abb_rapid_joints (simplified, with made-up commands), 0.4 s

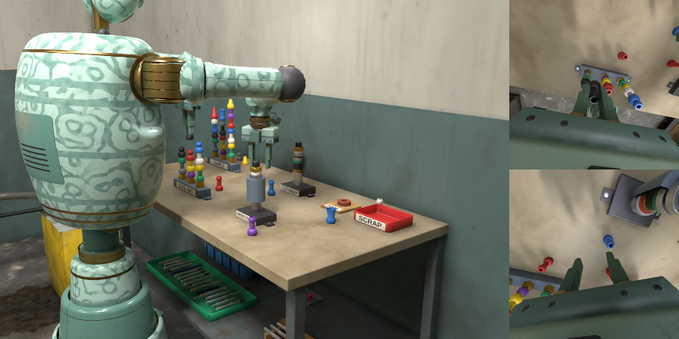R joints 92 34 -102 93 115 -92 73, 490 -169 950, -2 -1 -100, 25 -97 0, 44. L joints 101 24 -95 111 126 -104 105, 398 57 1047, 0 1 -100, -26 -97 -1, 18. Torso joints 369. Base. Camera -742 -1181 1347, 74 62 -25, 64 -77 -1
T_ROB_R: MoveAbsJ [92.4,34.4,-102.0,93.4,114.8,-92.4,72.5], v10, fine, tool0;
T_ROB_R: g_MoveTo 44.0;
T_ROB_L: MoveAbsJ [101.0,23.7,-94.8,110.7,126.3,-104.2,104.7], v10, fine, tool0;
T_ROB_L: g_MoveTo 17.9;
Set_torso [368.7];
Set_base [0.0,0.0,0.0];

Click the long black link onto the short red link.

T_ROB_R: MoveAbsJ [89.2,37.8,-101.3,90.2,111.7,-90.2,65.6], v150, fine, tool0;
T_ROB_L: MoveAbsJ [101.4,17.9,-94.6,112.6,126.5,-103.3,111.8], v150, fine, tool0;
T_ROB_L: g_MoveTo 0.3;
